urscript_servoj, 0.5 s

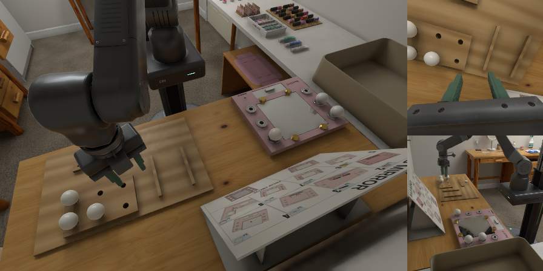R joints 17 50 67 0 63 -36, 613 -236 149, 0 0 -100, -33 94 0, 48. Torso joints 464. Base. Camera 858 -136 553, -56 19 -81, 36 93 -3
servoj([0.2959, 0.8711, 1.1635, 0.0031, 1.1060, -0.6319])
rq_move(143)
set_torso([0.464])
set_base([0.000, 0.000, 0.0000])

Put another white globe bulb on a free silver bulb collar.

servoj([0.4551, 1.0420, 0.8990, -0.0012, 1.1989, -1.1976])
set_base([0.000, 0.000, -0.0003])
